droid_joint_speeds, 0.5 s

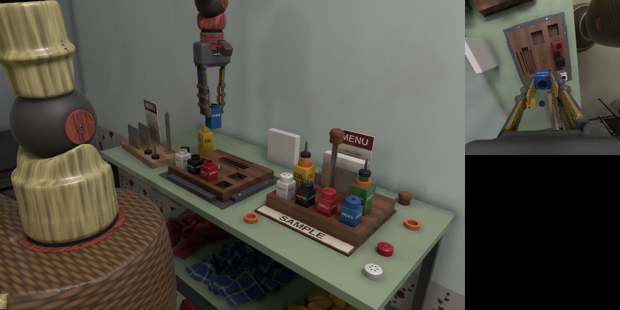R joints -4 -6 35 95 0 55 -62, 523 37 210, 0 0 -100, -91 41 0, 34. Torso joints 213. Base. Camera -282 -547 460, 78 50 -37, 54 -84 1

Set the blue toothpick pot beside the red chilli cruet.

[0.34, -0.24, 0.17, 0.37, 0.00, -0.30, -0.60, 0.77, 0.000, 0.000, 0.000, 0.000]
